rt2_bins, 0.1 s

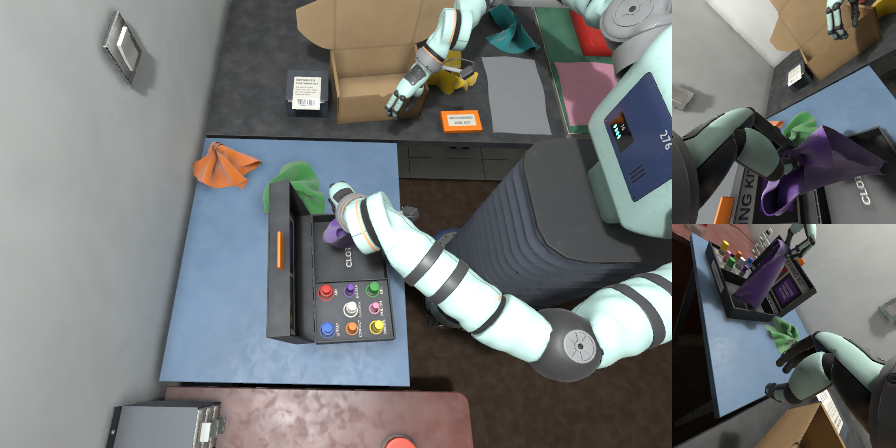R 469 -214 162, 7 5 -100, 82 57 8, 26, tips 13 20 104, 17 59 105, 3 58 105. L 619 81 222, 2 -4 -100, -47 88 -4, 0, tips 12 -23 103, 17 -35 103, 3 -35 104. Base. Camera 647 379 870, -2 -39 -92, -100 1 2

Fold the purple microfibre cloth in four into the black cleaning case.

0 128 128 128 128 128 128 172 128 128 128 128 128 128 128 128 128 128 127 127 128 128 132 255 128 128 128 128 128 128 128 128 128 128 128 128
